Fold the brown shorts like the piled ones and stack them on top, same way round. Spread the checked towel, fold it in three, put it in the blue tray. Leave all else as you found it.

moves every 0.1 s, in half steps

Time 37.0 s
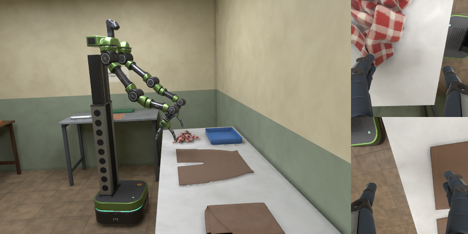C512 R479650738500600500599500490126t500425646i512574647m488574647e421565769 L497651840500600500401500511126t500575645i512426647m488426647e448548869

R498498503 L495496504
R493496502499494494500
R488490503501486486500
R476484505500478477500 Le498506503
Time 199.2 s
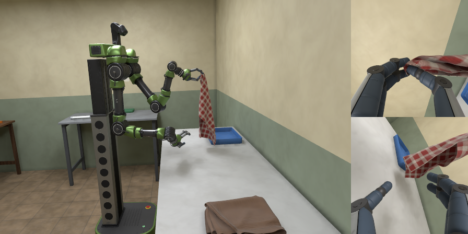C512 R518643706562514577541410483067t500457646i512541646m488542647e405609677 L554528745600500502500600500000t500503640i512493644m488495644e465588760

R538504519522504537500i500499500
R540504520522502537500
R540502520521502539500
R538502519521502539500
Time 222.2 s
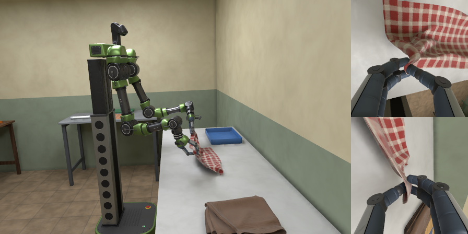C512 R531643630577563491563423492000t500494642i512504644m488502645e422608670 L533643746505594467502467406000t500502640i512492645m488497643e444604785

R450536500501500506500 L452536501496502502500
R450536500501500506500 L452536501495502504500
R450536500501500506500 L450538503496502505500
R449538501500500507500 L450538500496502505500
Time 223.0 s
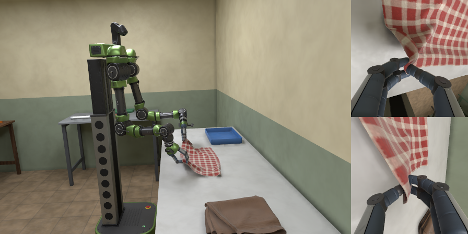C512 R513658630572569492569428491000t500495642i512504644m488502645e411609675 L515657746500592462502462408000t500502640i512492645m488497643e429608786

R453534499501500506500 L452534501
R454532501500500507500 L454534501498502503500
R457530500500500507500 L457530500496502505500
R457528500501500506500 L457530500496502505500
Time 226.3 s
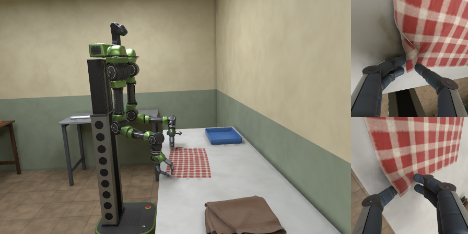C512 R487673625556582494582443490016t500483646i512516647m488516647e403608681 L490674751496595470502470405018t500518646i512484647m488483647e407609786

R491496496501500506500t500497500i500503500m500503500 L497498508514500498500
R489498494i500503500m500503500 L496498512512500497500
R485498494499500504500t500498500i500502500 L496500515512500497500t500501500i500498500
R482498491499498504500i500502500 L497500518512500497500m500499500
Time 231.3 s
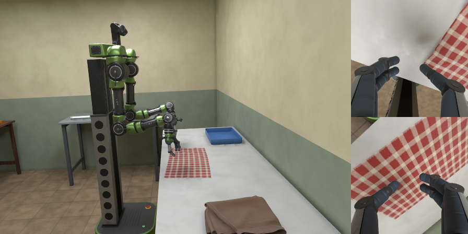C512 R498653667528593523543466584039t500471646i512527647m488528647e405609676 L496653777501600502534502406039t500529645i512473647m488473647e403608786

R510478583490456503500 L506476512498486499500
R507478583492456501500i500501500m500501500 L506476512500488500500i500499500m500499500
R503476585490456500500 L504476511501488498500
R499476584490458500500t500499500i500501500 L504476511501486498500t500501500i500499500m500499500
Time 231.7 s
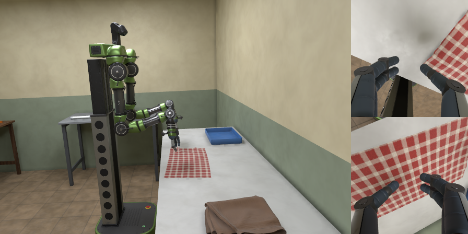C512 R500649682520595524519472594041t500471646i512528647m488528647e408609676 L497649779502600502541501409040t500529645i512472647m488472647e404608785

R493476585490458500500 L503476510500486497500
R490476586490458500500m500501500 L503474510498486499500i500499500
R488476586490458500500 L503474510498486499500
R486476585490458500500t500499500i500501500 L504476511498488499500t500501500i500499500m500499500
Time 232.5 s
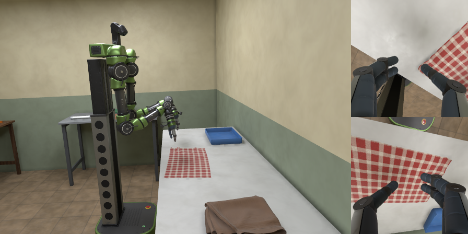C512 R495641711509598518470486594043t500469646i512529647m488530647e412609677 L499640782504600501556499417043t500531645i512470647m488470647e405608785

R467476573491462498500 L503476510498488499500
R466476572491464498500i500501500m500501500 L501478508498488499500t500501500i500499500m500499500
R462478569491464498500 L501478508498488499500
R459478567491466498500t500499500i500501500m500501500 L501478508497488498500t500501500i500499500m500499500
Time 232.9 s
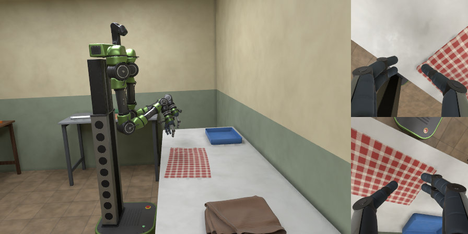C512 R489637724507599513450492586045t500468646i512530647m488530647e414609679 L499636784504600500562498421045t500532645i512470647m488470647e405609785

R457478563492466497500 L501478508498488496500
R457478560492468497500i500501500m500501500 L500478507500488497500t500501500i500499500m500499500
R456478557492468497500 L499480504498490499500
R456478555494470498500t500499500i500501500m500501500 L499480504498490499500t500501500i500499500m500499500
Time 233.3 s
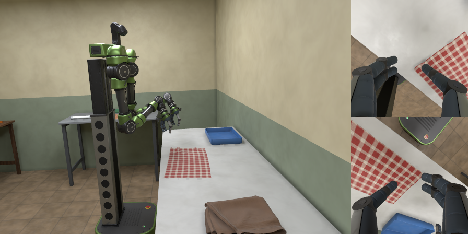C512 R482634734507599510435497576046t500468646i512531647m488531647e414609681 L500633785506600500567496426046t500532645i512469647m488469647e405609785

R455480549494472498500 L501482506498490499500
R456480545494472498500t500499500i500502500m500501500 L501482506498490499500t500501500i500499500m500499500
R456482542492474497500 L501482506498492499500m500499500
R458482539494476498500t500499500m500501500 L499482504498492499500t500501500i500499500m500499500
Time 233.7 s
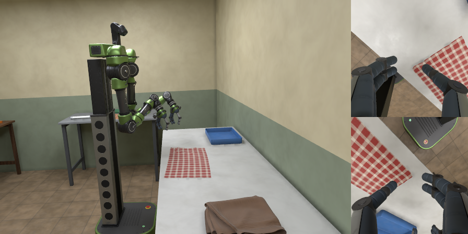C512 R474630743507600506422502562048t500467646i512532647m488532647e415608684 L500630786506600499571495430048t500533645i512468647m488468647e406609785

R458484536494478498500m500501500 L499484504500492497500m500499500
R461484531497480498500 L499486504500492497500
R473490519497486498500
L497494500
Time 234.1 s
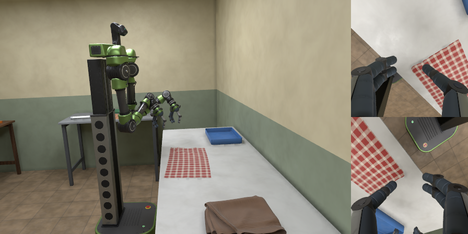C512 R468627749508600504415505552049t500466646i512533647m488532647e414608685 L500628787507600498574493434049t500534645i512468647m488468647e406609785

hold
R498498499
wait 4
L497498498
hold
hold
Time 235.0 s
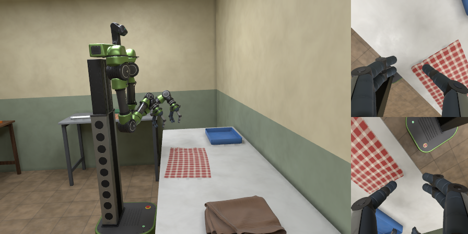C512 R467627749508600504414505551049t500466646i512533647m488532647e414608686 L500627787507600499575493434049t500534645i512468647m488468647e406609785

B500501498
B500506491
B501512481
B502519471
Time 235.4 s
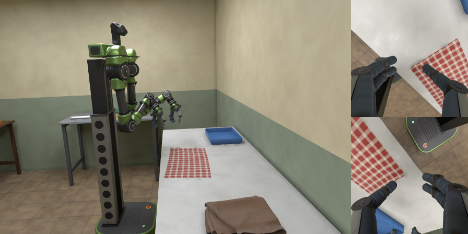C512 R468627749508600504416505554049t500466646i512533647m488532647e413608687 L502627786508600499573494432049t500534645i512468647m488468647e407609787

B503525462
B503531453
R499500504 B504535444
L499500502 B505540437
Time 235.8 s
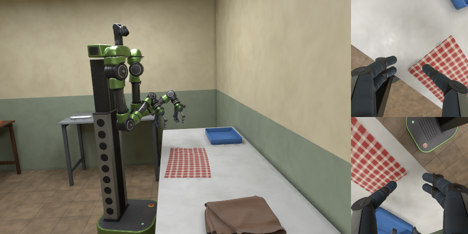C512 R472627751509600502424505565049t500466646i512533647m488532647e409608697 L510627783507600497563493422049t500534645i512468647m488468647e417609797

B506543431
B506546427
B507549423
B507551420
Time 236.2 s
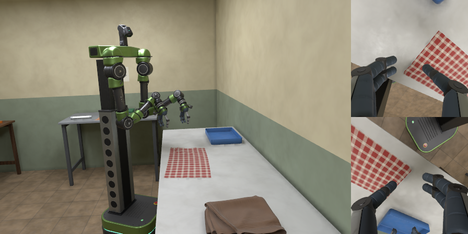C512 R478627753509600500440505579049t500466646i512533647m488533647e405608714 L523627776507600496544493411049t500534645i512468647m488468647e434609809

B507551419
B507551420
B508550421
B507548423
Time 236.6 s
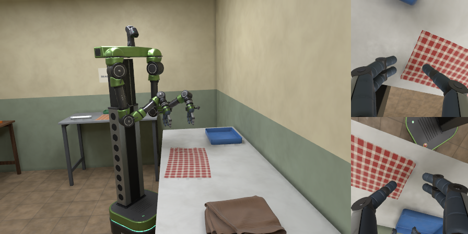C512 R485627754509600498458505590049t500466646i512533647m488533647e405608733 L533627767505600495524493403049t500534645i512468647m488468647e457609818

B506546427
B506543433
L496498499 B505539439
B504534446
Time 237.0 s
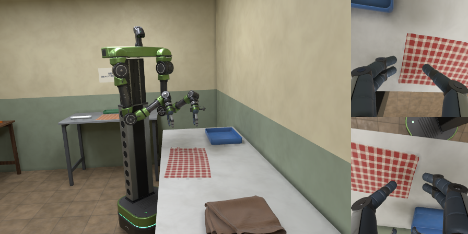C512 R492627752508600496480505598049t500466646i512533647m488533647e409608748 L542627754504600493501493400049t500534645i512468647m488468647e477609822

B503529454
B503523463
B502517472
B501511482
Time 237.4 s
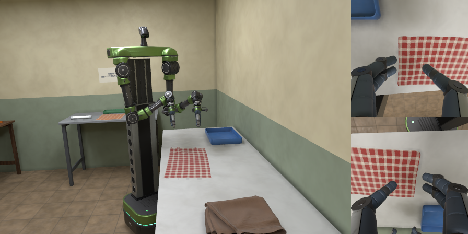C512 R495627751508600495491505599049t500466646i512533647m488533647e412608756 L545627747503600493490493401049t500534645i512468647m488468647e488609821

hold
hold
hold
hold
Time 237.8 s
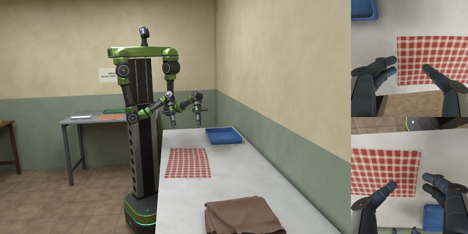C512 R495627751508600495493505600049t500466646i512533647m488533647e413608757 L545627745503600493488493401049t500534645i512468647m488468647e489609821

hold
hold
R499502502 L499502502
R497510500e500510500 L497510500e500510500
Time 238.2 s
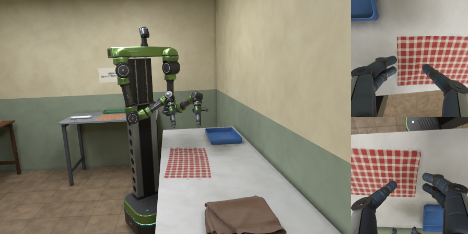C512 R496627751508600495493505600049t500466646i512533647m488533647e413608757 L546627745503600493488493401049t500534645i512468647m488468647e489609821

R496524502e500524500 L496522502e500524500
R496538502e500540500 L496538502e500540500
R497552500e498548499 L497550500e499548502
R497560500e496552499 L499560502e498550503
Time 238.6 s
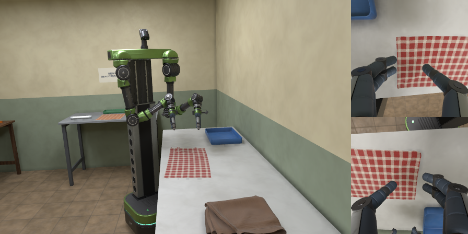C512 R496633751508600495493505600049t500466646i512533647m488533647e413614757 L545634745503600493488493401049t500534645i512468647m488468647e489614822

R499558502e497552500 L499558502e498550503
R499552502e500550500 L499552502e499550502
R499548502e500550500 L497548500e500550500
R497550500e500550500 L497548500e500550500
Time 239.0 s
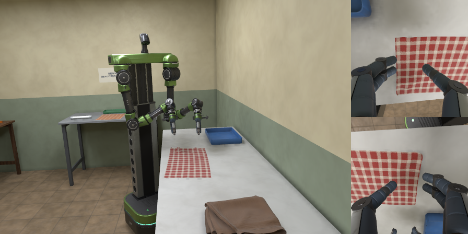C512 R496642751507600495493505600049t500466646i512533647m488533647e412623757 L545643745503600493488494401049t500534645i512468647m488468647e489623822

R497550500e500550500 L497550500e500550500
R497550500e500550500 L497548500e500550500
R497548500e500550500 L497548500e500550500
R497546500e502550501 L499546502e501550498
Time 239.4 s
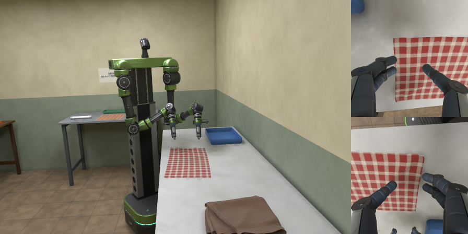C512 R496652751507600495493505600049t500466646i512533647m488533647e412632757 L545653745503600493488493401049t500534645i512468647m488468647e489632822

R499548502e500550500 L499548502e500550500
R499548502e500550500 L499548502e500550500
R499548502e500550500 L497548500e500550500
R497542500e503550500 L497542500e501550498
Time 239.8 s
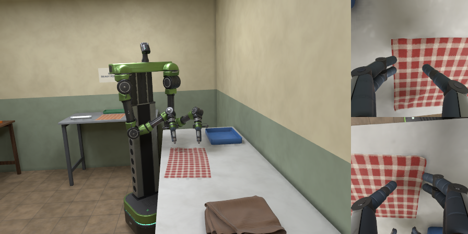C512 R496661751508600495493505600049t500466646i512533647m488533647e412641757 L545661745503600493488493401049t500534645i512468647m488468647e489641822

R497530500e506546502 L497530500e504546495
L499514502
R499504502
hold
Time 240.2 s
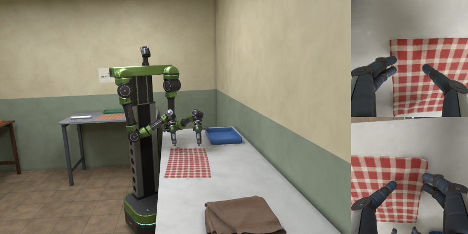C512 R496665750508600495493505600049t500466646i512533647m488533647e413646757 L545665745503600493488493401049t500534645i512468647m488468647e489647821

hold
hold
hold
R498504503 L498502503
R497506508t500499500m500501500 L500504507502498501500t500501500i500499500m500499500
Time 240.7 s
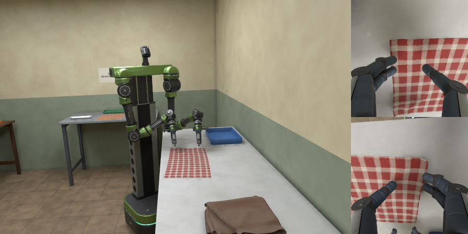C512 R496665751508600495493505600049t500466646i512533647m488533647e413646757 L545666746503600493488493401049t500534645i512468647m488468647e489647821

R496512512502502501500 L500510513
R495514516 L501514518502496501500
R495520519 L500518523
R494522521499500502500i500501500 L502520524502496501500i500499500
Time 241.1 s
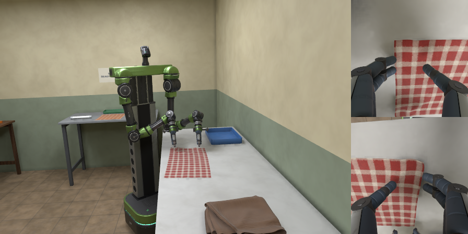C512 R495668754507600496494505600050t500466646i512533647m488533647e412646758 L546668749502600494490494401050t500534645i512467647m488467647e488646823

R494524521 L502522524
R495524519500502503500 L501522521502496501500
R496522515 L501520518
R497520510 L500518513
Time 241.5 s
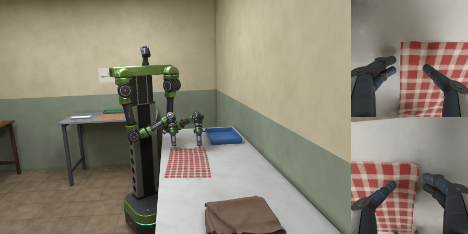C512 R495672757505600496495505600051t500466646i512533647m488533647e412646758 L547672752502600495492495400051t500535645i512466647m488467647e485646825

R498518506 L500518507
R498518503 L498518503
R498516503 L499516502
R497516500 L499514502
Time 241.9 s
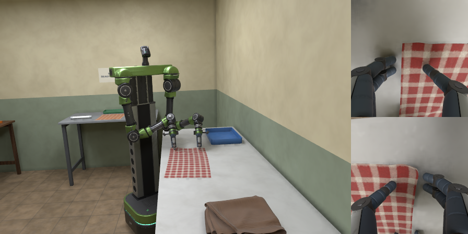C512 R495675757505600496495504600051t500466646i512533647m488533647e411647758 L547675753502600495492495400051t500535645i512466647m488467647e483646826

R499512502 L499510502
R498510499 L497508500
L498508499m500499500
Rt500501500i500500501m500499500 L498508499502498501500i500501500m500500501
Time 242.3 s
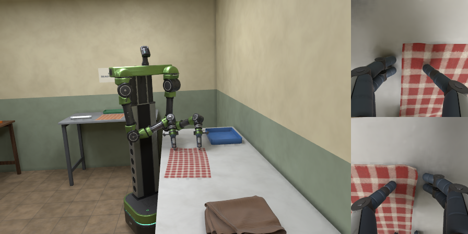C512 R495676757505600497495504600050t500466646i512533646m488533647e411646758 L547676753502600495492496400050t500535645i512467646m488467646e483646826

Rt500505499i500498500m500496499 L500508497t500496500i500504500m500503500
R499508494t500509498i500494500m500493499 L498506496t500490498i500508499m500507499
R499508492t500517495i500487498m500486497 L498506493497500500500t500481495i500515497m500514497
R499508492496500499500t500518495i500484498m500486497 L496506492t500479493i500518496m500518496
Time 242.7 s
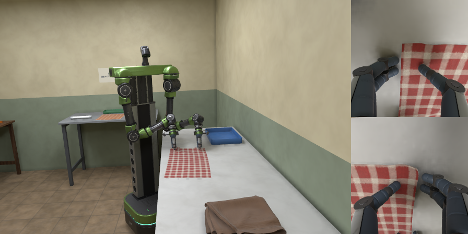C512 R495676757505600497495503600032t500477643i512528645m488524645e411647757 L547676752501600496493496400030t500522643i512475645m488475644e484646825

R499506492t500520493i500480496m500483495 L499504492t500481494i500517496m500518496
R499504492t500511497i500487498m500490498 L498502493t500491498i500510498m500511499
R499502492t500488505i500506504m500508503 L498498493497500500500t500514506i500491504m500491504
R498500493t500485507i500510506m500510505 L496498495t500515507i500490504m500490504
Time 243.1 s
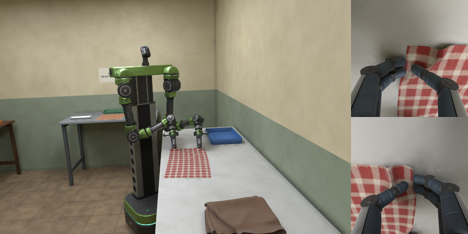C512 R495677755505600495495505600008t500489640i512515643m488514643e410647757 L547677751501600495493495400008t500512640i512486643m488487643e484646825

R499500494497500500500i500513506m500509504 L498498496m500489504
R498504496497500500500t500497502i500508504m500504502 L498502496498500499500t500503501i500496502m500495502
R498506496t500504499i500502501m500499500 L498504496t500496499i500501501m500500501
R498506496497500500500t500510497i500497499m500494498 L498504496497500500500t500490497i500506499m500506499
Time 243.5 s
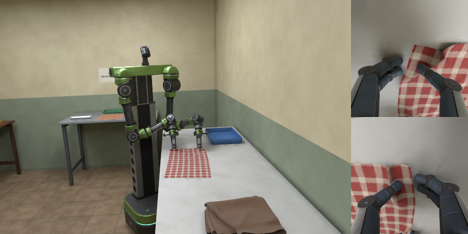C512 R495676754505600494494506600024t500479645i512518645m488521646e410646757 L546676750502600494493494400024t500522645i512480646m488480645e484646825

R499506494496500499500t500517494i500491497m500488496 L498504496497500500500t500482493i500513496m500513496
R499506492t500516494i500489497m500487496 L499504494t500481492i500515495m500515495
R499504492t500518492i500485496m500485495 L499502494496500499500t500481491i500516494m500516494
R498500493496500499500t500512495i500489497m500489497 L498500493t500489496i500510497m500510497
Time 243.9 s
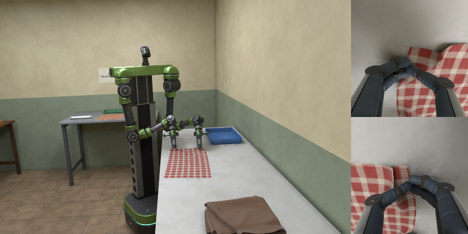C512 R495677753505600493495508600000t500498638i512506642m488507642e410647757 L546677749501600492493492401000t500502637i512494641m488495641e484646825

R499498494i500492498m500492498 L498498496496500499500t500513508i500492505m500492505
R498498496496500499500t500507498i500492498m500492498 L498498496496500499500t500510507i500494504m500494504
R500500497496500499500 L498498496494500501500t500511507i500494504m500494504
R498500496496500499500t500510496i500490497m500490497 L498502496t500498500i500501501m500500501
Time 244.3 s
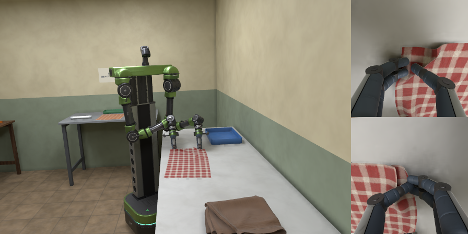C512 R495677752506599490495510599000t500499639i512504643m488504642e410647757 L546676748501599489493489401004t500512644i512490645m488491644e484646826

R498500496496500499500t500511494i500488495m500489495 L498502496494500501500t500485493i500510497m500509497
R498500496496500499500t500510495i500489496m500490496 L498504496t500475485i500518491m500518492
R500500497496500499500t500508497i500491497m500492497 Lt500480488i500516492
Rt500506498i500494498m500494498 Lt500488494i500510495m500510496
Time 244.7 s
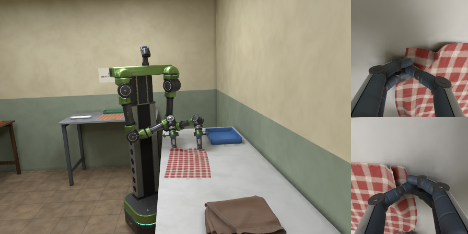C512 R495677751506599487495513599000t500499640i512503643m488504643e410647757 L546677747501599487493487401000t500501639i512497642m488497642e483646826

Rt500504499i500496498m500496498 Lt500511507i500493504m500493504
Rt500506497i500493497m500493497 Lt500506504i500497502m500497502
Rt500515491i500487493m500487493 Lt500507505i500496504m500496504
Rt500516490i500485492m500485492 Lt500501503i500500503m500499503
